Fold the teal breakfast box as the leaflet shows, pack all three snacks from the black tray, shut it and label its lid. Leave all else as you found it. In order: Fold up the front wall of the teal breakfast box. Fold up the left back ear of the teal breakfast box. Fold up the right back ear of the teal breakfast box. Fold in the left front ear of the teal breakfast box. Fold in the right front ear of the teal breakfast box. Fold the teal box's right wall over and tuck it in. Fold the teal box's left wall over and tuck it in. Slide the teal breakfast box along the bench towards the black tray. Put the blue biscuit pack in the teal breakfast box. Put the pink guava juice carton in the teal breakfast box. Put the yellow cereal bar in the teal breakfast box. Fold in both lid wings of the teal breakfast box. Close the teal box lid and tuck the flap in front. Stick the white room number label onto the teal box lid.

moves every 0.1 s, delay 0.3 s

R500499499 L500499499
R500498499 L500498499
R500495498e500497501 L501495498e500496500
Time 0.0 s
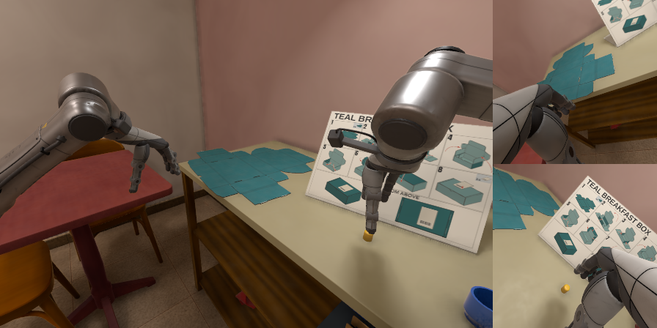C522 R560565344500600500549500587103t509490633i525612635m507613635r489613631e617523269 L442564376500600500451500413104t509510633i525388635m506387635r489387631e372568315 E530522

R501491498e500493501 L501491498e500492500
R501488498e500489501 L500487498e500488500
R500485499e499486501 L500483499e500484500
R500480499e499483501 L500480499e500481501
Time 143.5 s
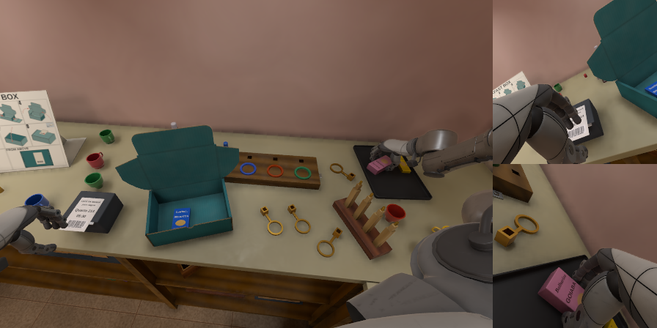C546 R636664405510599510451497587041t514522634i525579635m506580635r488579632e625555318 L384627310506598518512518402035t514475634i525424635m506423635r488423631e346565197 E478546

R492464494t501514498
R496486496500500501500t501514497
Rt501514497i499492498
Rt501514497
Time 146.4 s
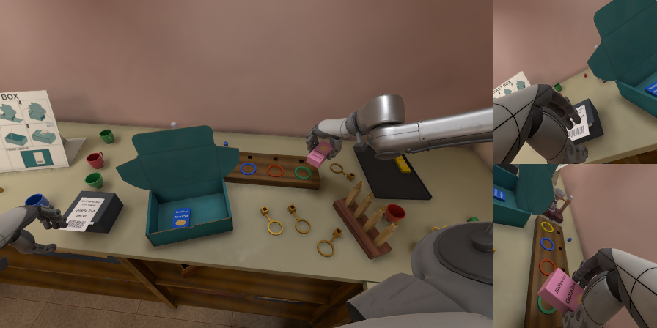C546 R556625379506599514421496561040t514522634i525578635m507579635r488579631e632534305 L384628310506598518512518402035t514475634i525424635m506423635r488423631e346565197 E478546

R440503474500479500500t500515497
R439503474500480501500t500515497i500493499
R439503475500480501500t500515497e462515538
R438503477500480501500t500515497
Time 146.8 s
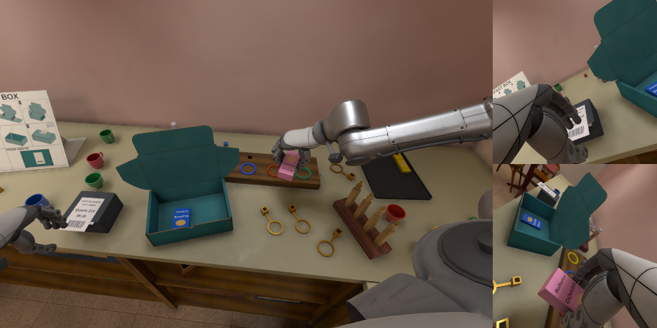C546 R529626367502599514406497534040t514522634i525578635m507579635r488579631e625542317 L384628310506598518512518402035t514475634i525424635m506423635r488423631e346565197 E478546

R438504480500480500500t500515497
R438506481500481500500t500515497
R437507483500487501500t500515497
R440513484500494501500t500515497
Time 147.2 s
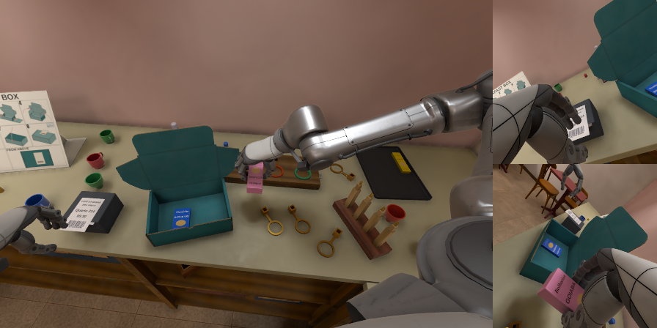C546 R502628357497599514400496504040t514522634i525578635m507579635r488579631e610549333 L384628310506598518512518402035t514475634i525424635m506423635r488423631e347565197 E478546

R450528488500498501500t500515497
R464544494t500515497
R481556500t500515497
R495558504t500515497
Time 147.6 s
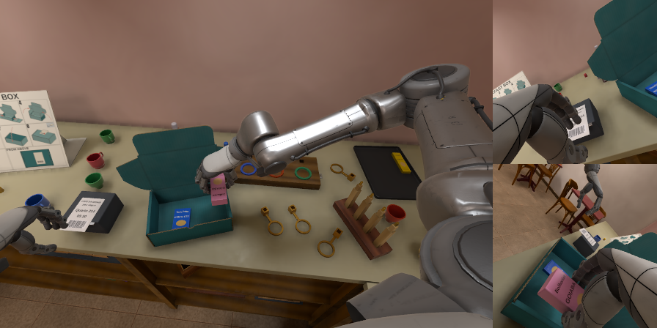C546 R475633350495599513401497483040t514522634i525578635m507579635r488579631e587558347 L384628310506598518512518402035t514475634i525424635m506423635r488423631e347565197 E478546

R502545503t500515497
R504527501t500515497
R504515500t500515497
R502508500t500510498i499495499m500498499r500499500
